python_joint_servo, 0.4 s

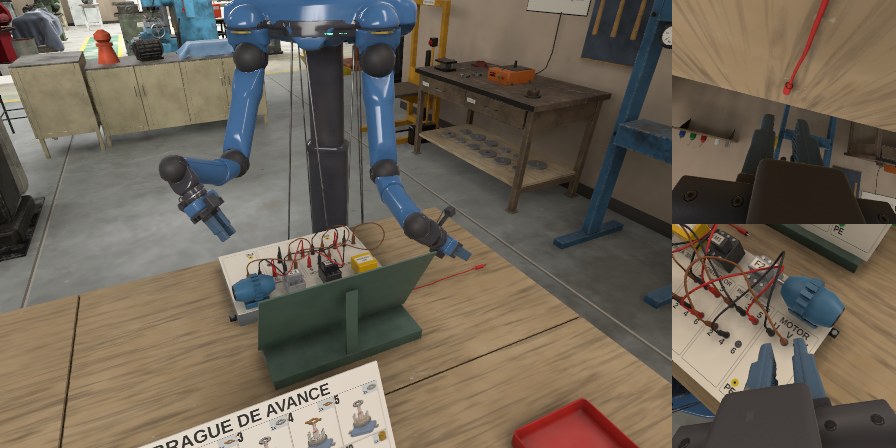R joints 6 28 88 40 -108 -70, 608 -137 214, 12 60 -79, 98 -19 0, 20. L joints 22 15 78 -51 -99 -80, 404 529 81, -41 67 -62, -82 -57 -8, 21. Torso joints 781. Base. Camera 1542 363 846, -84 -17 -51, -19 98 -2
right.servo_j([0.111, 0.492, 1.541, 0.697, -1.884, -1.216])
right.gripper.move(0.020)
left.servo_j([0.377, 0.255, 1.361, -0.895, -1.735, -1.399])
left.gripper.move(0.021)
torso.move(0.781)
base.move(0.000, 0.000, 0.000)

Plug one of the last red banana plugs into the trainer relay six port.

left.servo_j([0.411, 0.278, 1.259, -0.901, -1.688, -1.436])
